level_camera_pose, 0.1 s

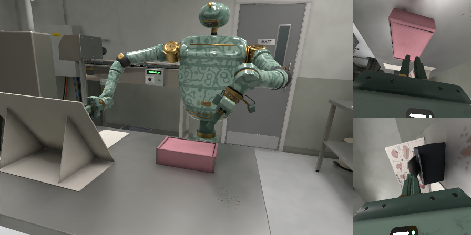R -472 296 1049, -28 8 -96, 1 100 8, 0. L 132 238 738, -50 86 9, -24 -3 -97, 13. Base. Camera 400, 1 28 96, 100 -4 0
R382574512472508404501600508000 L533559434450586509476497403013 B500500500

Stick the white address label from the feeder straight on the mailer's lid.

R386569513473507404501600507002
